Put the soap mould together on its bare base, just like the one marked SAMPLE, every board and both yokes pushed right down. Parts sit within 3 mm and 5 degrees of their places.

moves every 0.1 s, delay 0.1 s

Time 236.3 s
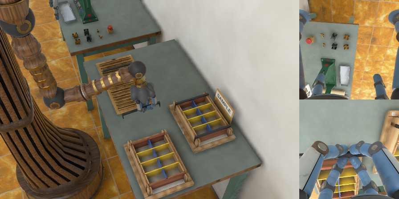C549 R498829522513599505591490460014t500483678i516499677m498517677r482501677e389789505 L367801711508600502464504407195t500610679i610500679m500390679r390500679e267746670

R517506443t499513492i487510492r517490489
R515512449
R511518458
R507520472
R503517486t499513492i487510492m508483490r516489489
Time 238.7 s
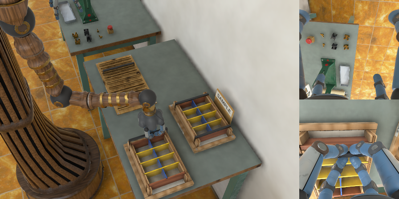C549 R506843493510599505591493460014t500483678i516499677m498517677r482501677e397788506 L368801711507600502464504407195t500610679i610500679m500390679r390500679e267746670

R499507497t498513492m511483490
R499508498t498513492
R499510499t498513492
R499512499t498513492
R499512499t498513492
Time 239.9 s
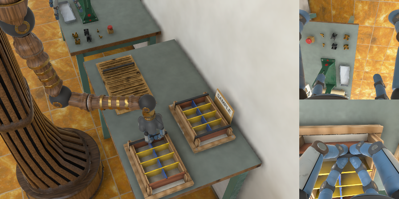C549 R506851493510599505591492460016t500482677i516499677m498518678r482502677e396788506 L367801711507600502464504407195t500610679i610500679m500390679r390500679e267746670

R499500499t500499500i501500500m500501500r499500500
Rm501501500r499499500
Rt500498500i502500500m501502500r498499500
Rt500498500i503501500m501502500r498499500
Rt500495500i506501500m502505500r495499500
Rt500493501i508502502m502507501r493498501
Rm502507501r492498502
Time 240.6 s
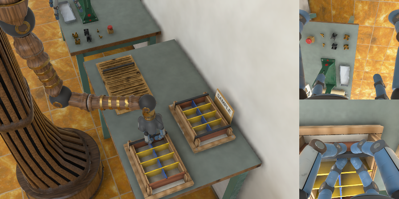C549 R506852493510599505591493460024t500478678i521499677m498522678r478501677e396788506 L367801711507600502464504407195t500610679i610500679m500390679r390500679e267746670

R500498499t500497501m501504501r492498503
R500491498r492498503
R499482498r493498502
R499472499r497499501
R499466502r503501500
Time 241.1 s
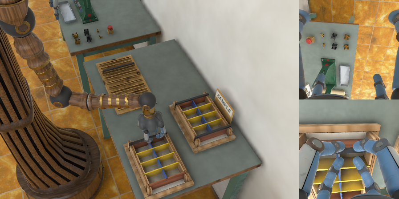C549 R506846493510599505591492460033t500474679i526500679m500527679r469499680e396788506 L367801711507600502464504407195t500610679i610500679m500390679r390500679e267746670

R494467515
R488473531500500500500t500502500i498500500m500498500r504501499
R483482545500500497500t500502499i498500499m500498499r503500498
R480490554500500495500t500506497i491500496m500492496r509500495
R478495556502500493500t500501499i499500499m500499499r502500499
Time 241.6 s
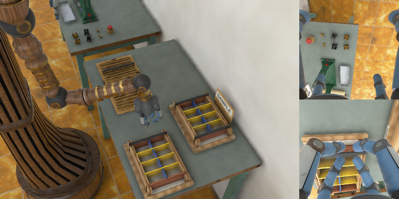C549 R501831509514599504591489460030t500475678i524500678m500525678r474500678e392789505 L367801711507600502464504407195t500610679i610500679m500390679r390500679e267746670

R478498557504500490500t500504498i494500497m500494497r507500497
R478500557505500489500t500507497i490500495m500489495r511500495
R478501557507499489500t500511495i484500492m500484492r516500492
R478501558509499492500i488500494m500488494r512500494
R478501558509499495500t500492504i512500506m500511506r489500506
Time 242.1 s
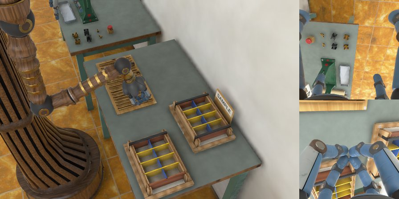C549 R490830542532594510588475459007t500486674i511500672m500512672r488500671e377789494 L367801711507600502464504407195t500610679i610500679m500390679r390500679e267746670

R479500558508499498500
R480500558507498501500t500491505
R480500558506498503500r495500503
R479500557506499503500
R479499557504499504500
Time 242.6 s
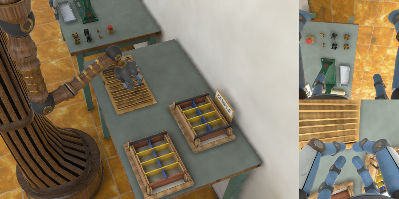C549 R480831576532592522588480457028t500476679i524500678m500524678r476500679e377790496 L367801711507600502464504407195t500610679i610500679m500390679r390500679e267746670

R479499557502498505500
R480499558499499507500
R480499558495500508500
R481500558492500508500
R480504558490500507500e523487559
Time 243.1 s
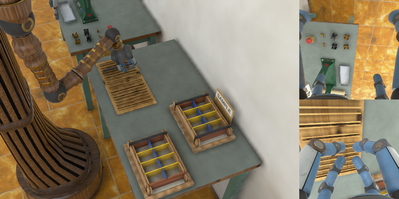C549 R469831609521596519590489458029t500476679i524500678m500524678r476500679e388789514 L367801711507600502464504407195t500610679i610500679m500390679r390500679e267746670

R481511556491500505500e517484557
R480517553493500504500
R485525539496500502500
R490530525498500500500
R495527512500500500500
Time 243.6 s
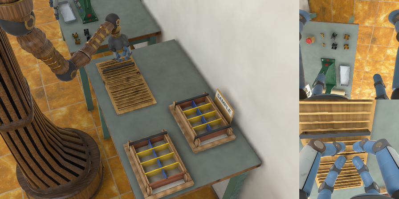C549 R460841636513599505591490459029t500476679i524500678m500524678r476500679e397781542 L367801711507600502464504407195t500610679i610500679m500390679r390500679e267746670

R498518503
R500509499
hold
hold
hold
